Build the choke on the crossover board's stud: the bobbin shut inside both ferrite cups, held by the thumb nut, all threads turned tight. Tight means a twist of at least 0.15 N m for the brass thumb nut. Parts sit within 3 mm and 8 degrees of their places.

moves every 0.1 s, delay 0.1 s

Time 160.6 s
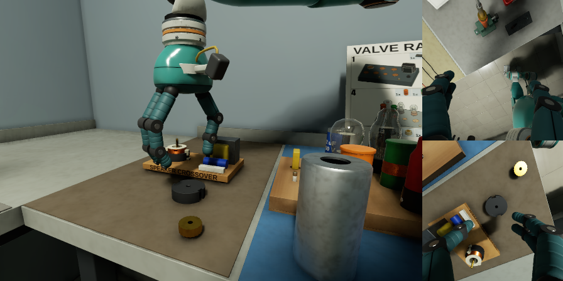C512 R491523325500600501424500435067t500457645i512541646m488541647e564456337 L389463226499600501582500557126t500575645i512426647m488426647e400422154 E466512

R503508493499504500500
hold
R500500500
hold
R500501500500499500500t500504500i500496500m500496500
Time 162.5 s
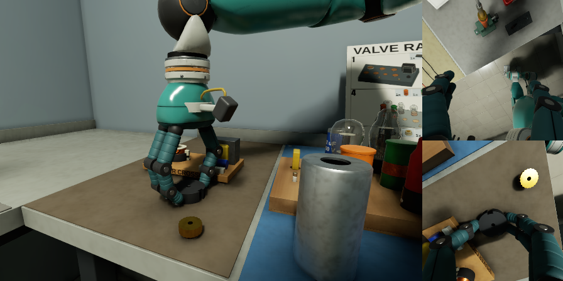C512 R492534322500600500430500429042t500470645i512529647m488529647e563460338 L389464226499600501582500557126t500575645i512426647m488426647e400422154 E466512

R500499500
R500492500i500490498
R499484502500499500500
R498475508500497500500
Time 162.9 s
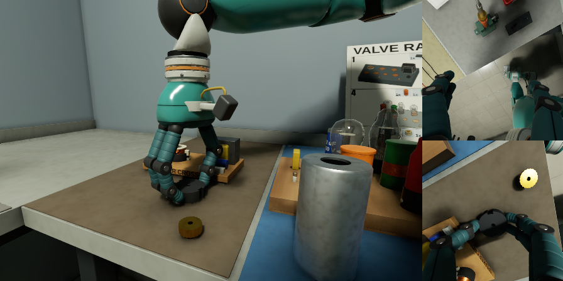C512 R492532322500600500430500428042t500470645i512529646m488529647e563459338 L389464226499600501582500557126t500575645i512426647m488426647e400422154 E466512

R495469517500495500500
R492465529500494500500
R490465538500493500500
R488473545501492500500e490490500
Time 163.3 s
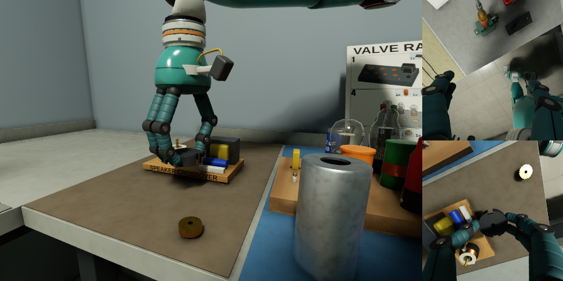C512 R490520329500600499435499424042t500470645i512529646m488529647e564455337 L389464226499600501582500557126t500575645i512426647m488426647e400422154 E466512

R487484548501492499500
R487496546500493500500
R489506539500494500500
R493511527501496500500
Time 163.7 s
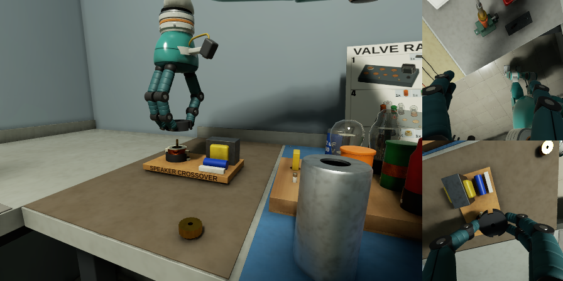C512 R484513351500600499445499417042t500470645i512529646m488529647e556455338 L389464226499600501582500557126t500575645i512426647m488426647e400422154 E466512

R496510516501498500500
R498506507
hold
hold
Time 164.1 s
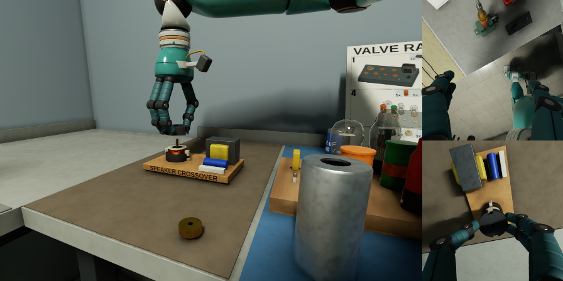C512 R482517357500600499447500415042t500470645i512529646m488529647e554457339 L389464226499600501582500557126t500575645i512426647m488426647e400422154 E466512

hold
R501502500501498500500
R501504500500497500500
R500506500
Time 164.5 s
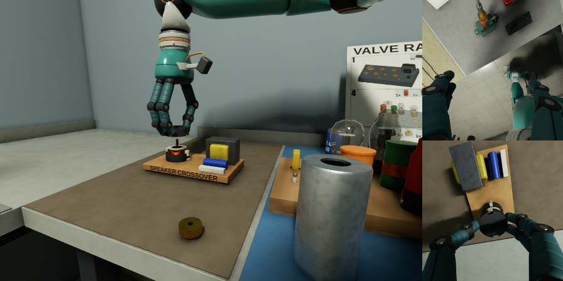C512 R483518357500600500449500414042t500470645i512529646m488529647e555457339 L389464226499600501582500557126t500575645i512426647m488426647e400422154 E466512

R500506500
R500507500
R500508500
R500509500
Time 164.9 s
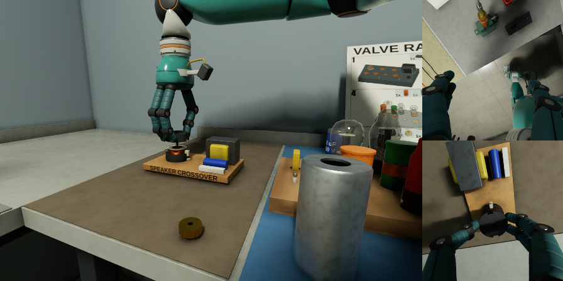C512 R483520357500600500449500414042t500470645i512529646m488529647e555458339 L389464226499600501582500557126t500575645i512426647m488426647e400422154 E466512

R500509500
R500509500
R500509500
R500508500
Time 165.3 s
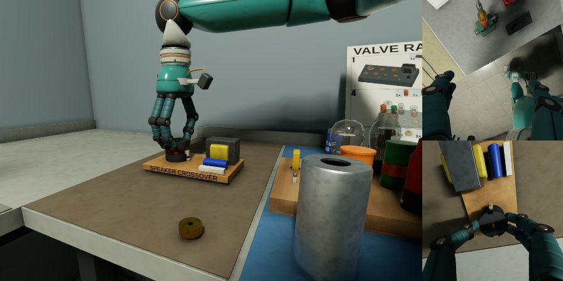C512 R483525357500600500449500414042t500470645i512529646m488529647e555460339 L389464226499600501582500557126t500575645i512426647m488426647e400422154 E466512

R500506500
R500503500
hold
hold
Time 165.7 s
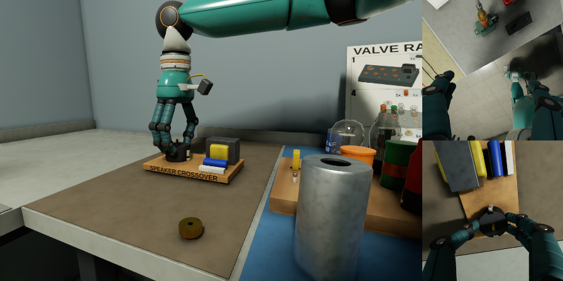C512 R483526357500600500449500414043t500469646i512529647m488530647e555461339 L389464226499600501582500557126t500575645i512426647m488426647e400422154 E466512

Rt500507499i500495499m500494499
R500499500t500501500i500499500m500499500
Rt500498500i500502500m500502500
R500497500t500497500i500503500m500503500
R500490500t500497500i500504500m500504500
R500483498500499500500t500496500i500505500m500504500
R503482489500496500500e506488498
R507485478500491500500
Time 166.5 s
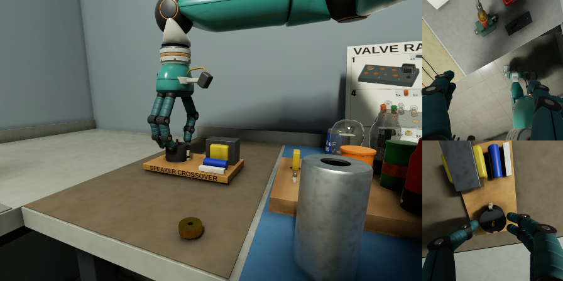C512 R483521356500600500450500413051t500465646i512534647m488534647e556458339 L389464226499600501582500557126t500575645i512426647m488426647e400421154 E466512

R510486463501485500500i500501500
R512488450500480500500m500501500
R513491442500478500500
R513497439500477500500e509492496
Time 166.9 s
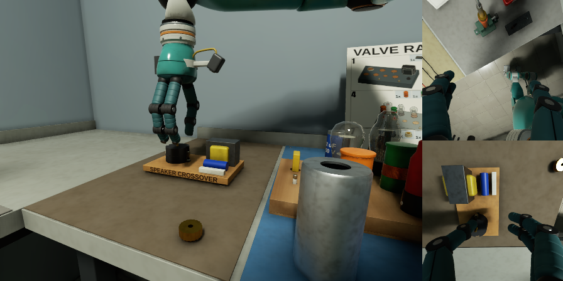C512 R486517342500600500469500405054t500464646i512535647m488535647e561456338 L389464226499600501582500557126t500575645i512426647m488426647e400422154 E466512

R512506439500477499500
R511513440499477499500
R510518446499479500500
R509522454499481500500
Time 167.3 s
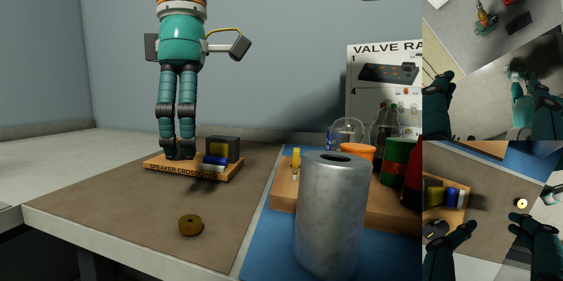C512 R492518313500600501507501400054t500464646i512535647m488535647e561454338 L389463226499600501582500557126t500575645i512426647m488426647e400421155 E466512

R506519468499486500500
R504514481499491500500
R502508491
hold
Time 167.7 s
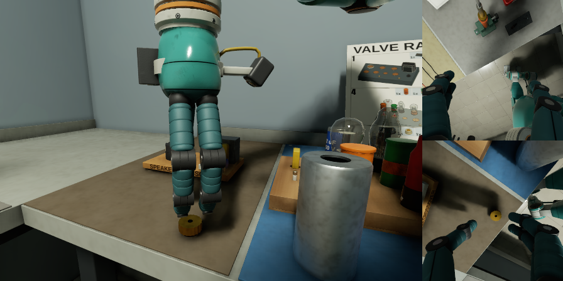C512 R495525300500600500525500403054t500464646i512535647m488535647e558458339 L389463227499600501582500557126t500575645i512426647m488426647e400421155 E466512

hold
hold
R499502501t500505500i500495500m500495500
R499506501
R499510500t500505500i500495500m500495500
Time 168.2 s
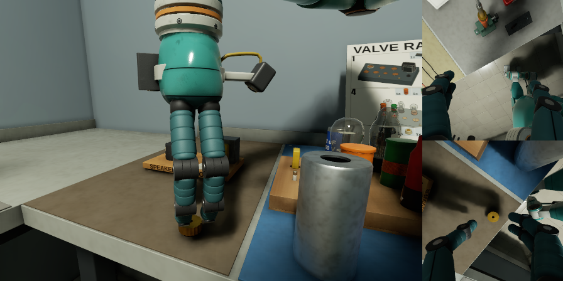C512 R494526300500600500525500403053t500464646i512535647m488535647e558458339 L389463227499600501582500557126t500575645i512426647m488426647e400421155 E466512

R499512500t500505500i500495500m500495500
R499512501t500505500i500495500m500495500
R500512500t500506500i500495500m500495500
R500509500500499500500t500506500i500495500m500495500e498501500
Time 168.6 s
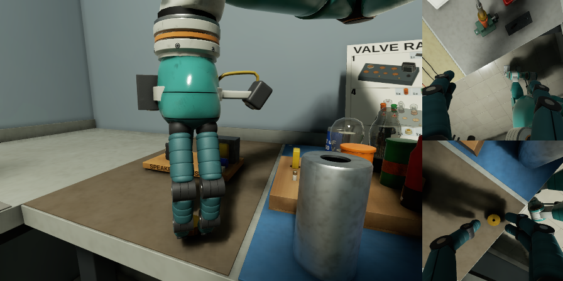C512 R494531301500600500525500403039t500472646i512528647m488528647e557462339 L389463227499600501582500557126t500575645i512426647m488426647e400421155 E466512

R500506500t500506500i500495500m500495500
Rt500506500i500495500m500495500
R500502500t500506500i500495500m500495500
Rt500505500i500495500m500495500
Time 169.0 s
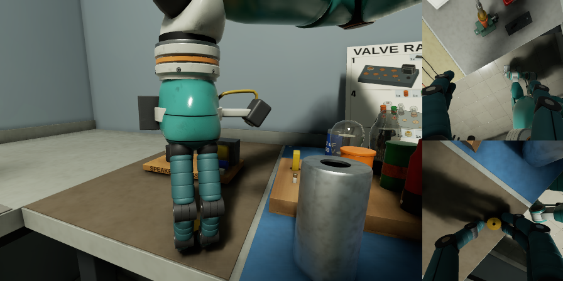C512 R494534300500600500526500403028t500478646i512523647m488523647e556462339 L389464226499600501582500557126t500575645i512426647m488426647e400422154 E466512

Rt500505500i500495500m500495500
Rt500505500i500495500m500495500
Rt500501500i500495500m500495500
Rt500503499i500498499m500498499
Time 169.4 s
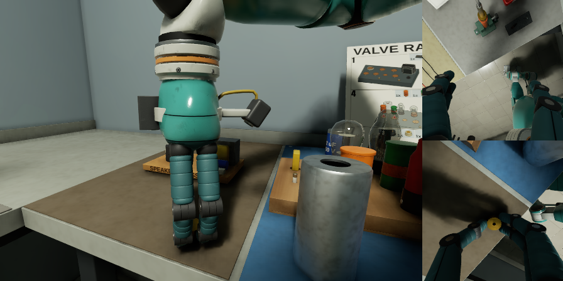C512 R494534300500600500526500403018t500483646i512518647m488518647e556462339 L389464226499600501582500557126t500575645i512426647m488426647e400422154 E466512

Rt500509496i500494497m500494497
Rt500515493i500490496m500490496
Rt500516493i500489496m500489496
hold
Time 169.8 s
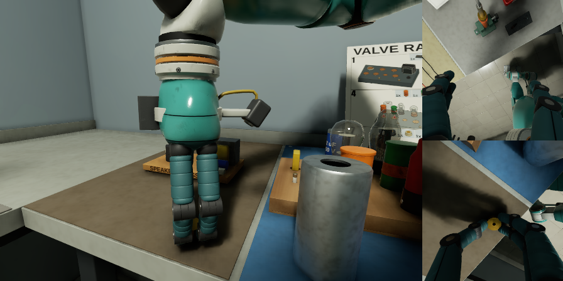C512 R494534300500600500526500403015t500484645i512517646m488517646e556463339 L389464226499600501582500557126t500575645i512426647m488426647e400422154 E466512

Rm500489496
R500498500
R499492502500499500500
R499485506500497500500
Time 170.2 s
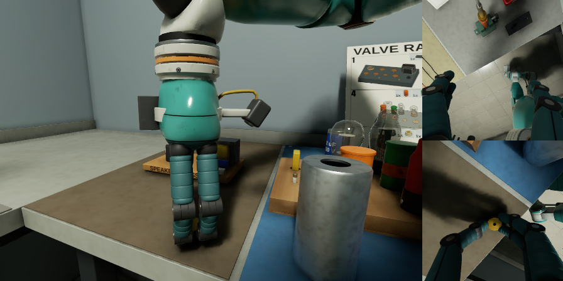C512 R494534301500600500526500403014t500485645i512517646m488517646e557462339 L389464226499600501582500557126t500575645i512426647m488426647e400422154 E466512

R496479518500491500500
R493475531500484500500
R491471542501479500500
R490468549501476500500
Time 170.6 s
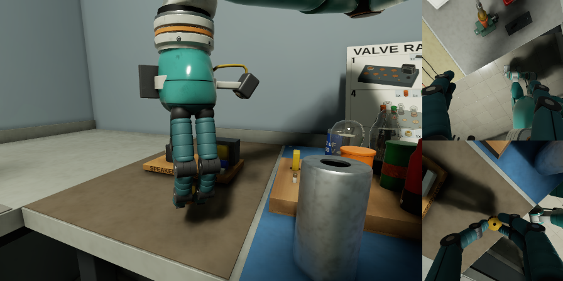C512 R492524310500600500542500409014t500485645i512517646m488517646e561457338 L389464226499600501582500557126t500575645i512426647m488426647e400422154 E466512

R488470554500474500500
R487476557500473500500
R486487559501473500500e490498501
R486496559501475500500
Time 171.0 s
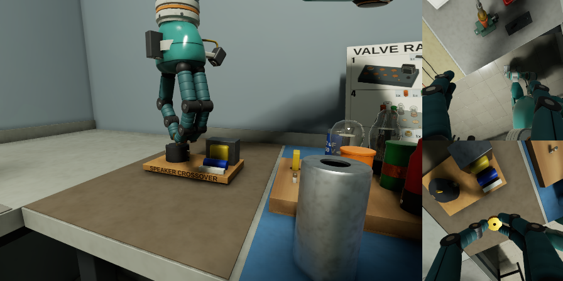C512 R487513334500600499573500431014t500485645i512517646m488517646e560455338 L389464226499600501582500557126t500575645i512426647m488426647e400422154 E466512

R488505554501481500500
R490512546502487500500
R493514529502488500500
R496509513501487500500
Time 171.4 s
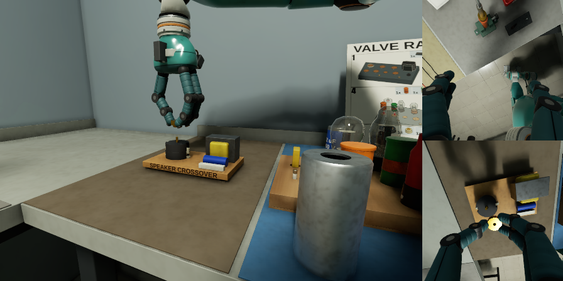C512 R482513354500600499587500450014t500485645i512517646m488517646e555456339 L389462227499600501582500557126t500575645i512426647m488426647e400421155 E466512

R499504503501491500500
hold
hold
hold
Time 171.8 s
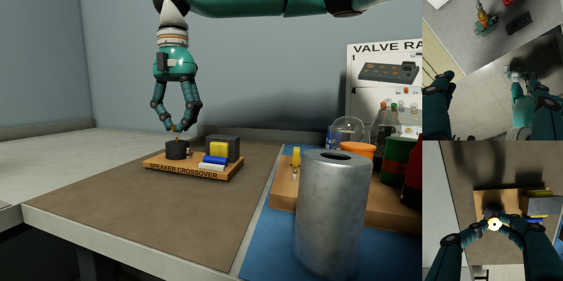C512 R481516358500600500592500462014t500485645i512517646m488517646e554458339 L389463227499600501582500557126t500575645i512426647m488426647e400421155 E466512

R500502500
R500504500
R500505500
R500505500
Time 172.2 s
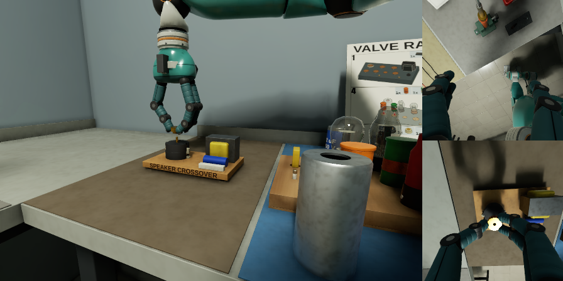C512 R481517358500600500592500462014t500485645i512517646m488517646e554459340 L389463227499600501582500557126t500575645i512426647m488426647e400421155 E466512

R500505499
R500505499
R500505500
R499505500
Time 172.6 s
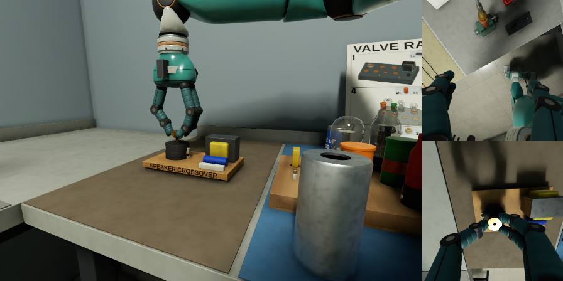C512 R481519357500600500592500462014t500485645i512517646m488517646e554460340 L389463227499600501582500557126t500575645i512426647m488426647e400421155 E466512

R499505500
R500505500
hold
hold
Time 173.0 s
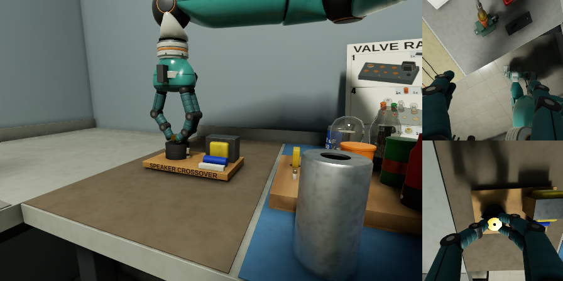C512 R481521357500600500592500462014t500485645i512517646m488516646e554460340 L389463227499600501582500557126t500575645i512426647m488426647e400421155 E466512

R500501501500509500500
R501501501500521500500
R501501501500538500500
R501501501499551500500e500498500
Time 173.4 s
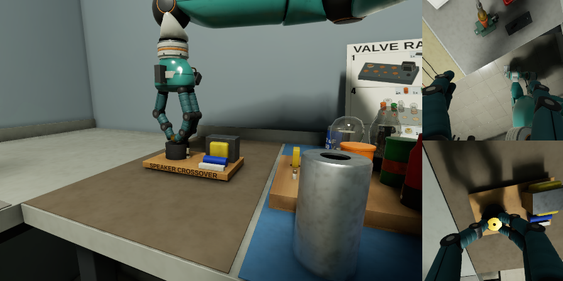C512 R481521358500600500576500435014t500485645i512517646m488516646e554461340 L389463227499600501582500557126t500575645i512426647m488426647e400421155 E466512

R502501501499557501500
R502501501500559500500e503495499
R502501500499559500500
R502501500499558500500
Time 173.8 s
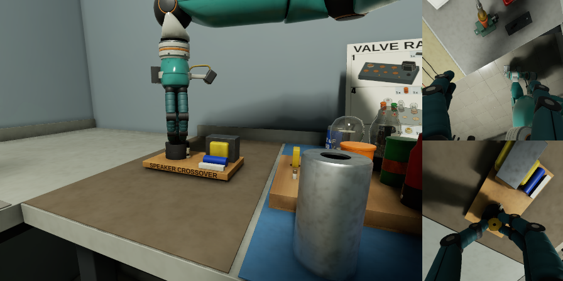C512 R482521358500600500511500401014t500485645i512517646m488516646e554460340 L389463227499600501582500557126t500575645i512426647m488426647e400421155 E466512

R502501500499558500500
R502501499500559500500e502496500
R502501499500559500500t500513495i500489496m500488496
R501501499499559500500
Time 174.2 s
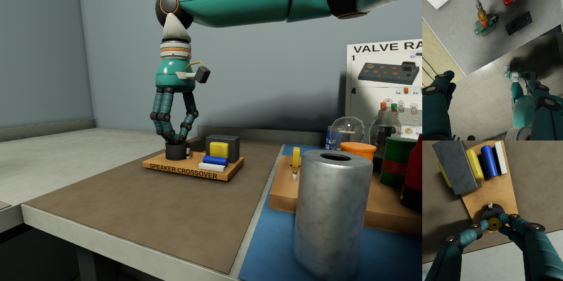C512 R483521358500600500424500435014t500485645i512517646m488516646e555458339 L389463227499600501582500557126t500575645i512426647m488426647e400421155 E466512

R501501498499559500500e501497500
R501501498499559500500
R500501498499558500500
R500501498499558500500e499496499 Le500501500
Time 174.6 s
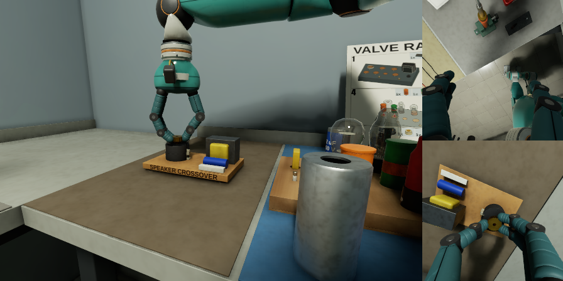C512 R483522357500600500401500517014t500485645i512516646m488516646e555458339 L389463226499600501582500557126t500575645i512426647m488426647e400421155 E466512

R499501498499559500500
R499501498499559500500
R498500498499558500500e498496499
R498501499500558500500
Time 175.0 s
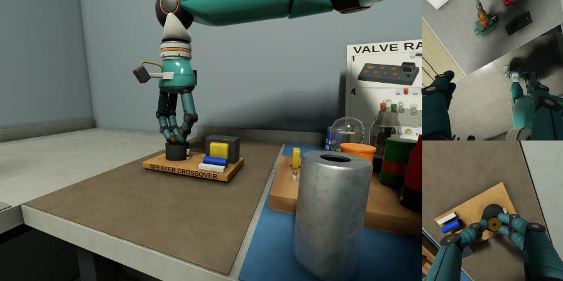C512 R482521357500600500449500586014t500485645i512516646m488516646e555455339 L389462227499600501582500557126t500575645i512426647m488426647e400421155 E466512

R498500499500559500500
R498500500499559500500
R498501500499559500500e496497500
R498501500499559500500
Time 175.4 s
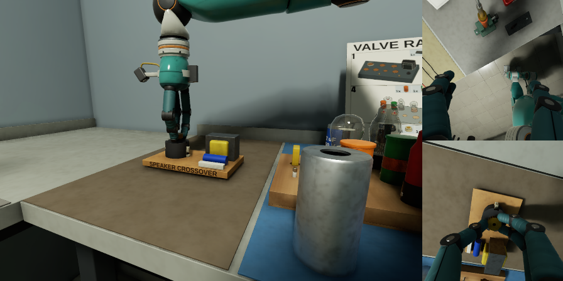C512 R482520357500600500534500594014t500485645i512516646m488516646e554454339 L389462227499600501582500557126t500575645i512426647m488426647e400421155 E466512

R498501501499558501500e499494499
R498501501500558501500
R499500501500559500500
R499500502499555500500
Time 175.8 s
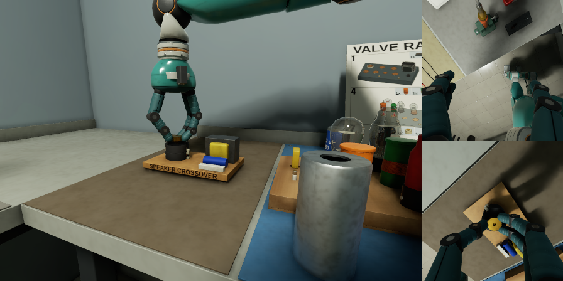C512 R481521357500600500594500535014t500485645i512516646m488516646e553453339 L389463227499600501582500557126t500575645i512426647m488426647e400421155 E466512

R499501501499535500500
hold
hold
hold
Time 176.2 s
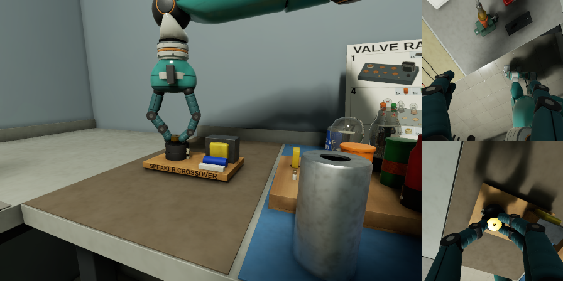C512 R481521357500600500600500505014t500485645i512516646m488516646e553453339 L389463227499600501582500557126t500575645i512426647m488426647e400421155 E466512

R500500500500498500500t500507497i500495498m500494498
R500500500500495500500t500499500i500499500m500499500
R499501500501491500500t500498500i500501500m500502500
R499501500501484500500t500497500i500502500m500503500e501497499
R500500499500467500500t500497500i500504500m500504500
